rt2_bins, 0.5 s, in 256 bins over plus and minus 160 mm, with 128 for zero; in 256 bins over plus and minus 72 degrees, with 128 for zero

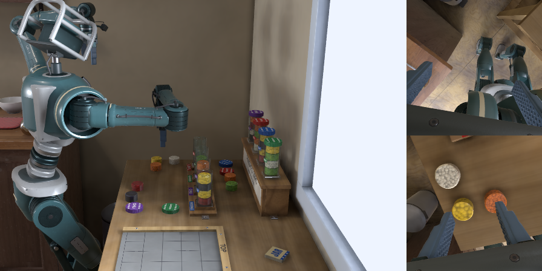R 427 -77 111, 0 0 -100, -51 -86 0, 57. L 240 258 414, 0 0 -100, 0 -100 0, 110. Base. Camera -446 -1796 761, 50 81 -31, 85 -52 2

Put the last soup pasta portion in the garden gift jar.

0 120 158 86 129 128 132 124 128 128 128 128 128 128 0 128 128 128
